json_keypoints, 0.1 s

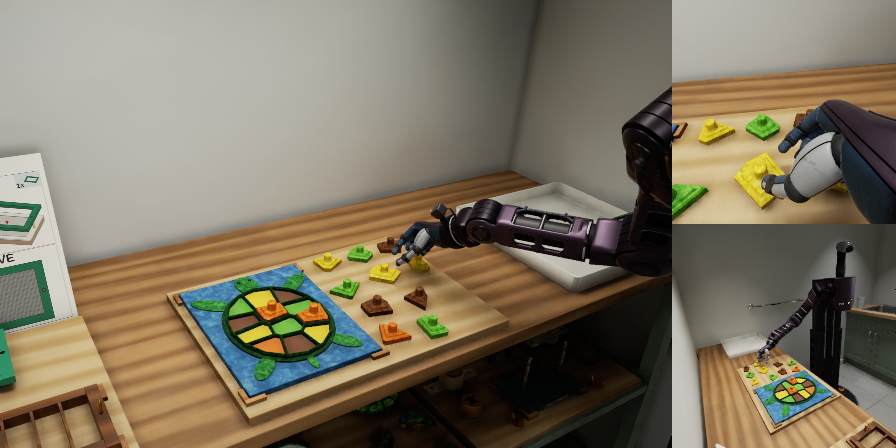R 183 -616 66, 67 -14 -73, -21 -98 0, 16, tips 12 20 105, 12 59 105, 6 37 63, -8 34 56, -17 33 50. Base. Camera 685 374 679, -31 -84 -45, -94 33 4
{"arm": {"points": [103.4, -599.3, 153.8, 187.0, -598.7, 65.8, 179.4, -633.7, 65.7], "thumb": [12.3, 19.7, 104.6], "index": [12.4, 59.3, 105.2], "middle": [5.5, 36.8, 62.5], "ring": [-7.9, 33.6, 55.8], "little": [-17.4, 32.8, 50.0]}, "base": [0.0, 0.0, 0.000]}

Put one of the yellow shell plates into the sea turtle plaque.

{"arm": {"points": [116.1, -602.5, 140.3, 199.4, -602.9, 52.3, 192.3, -635.9, 52.2], "thumb": [12.2, 22.2, 104.6], "index": [12.3, 56.6, 105.2], "middle": [5.5, 37.1, 62.4], "little": [-17.3, 32.8, 50.1]}, "base": [0.0, -0.1, 0.000]}
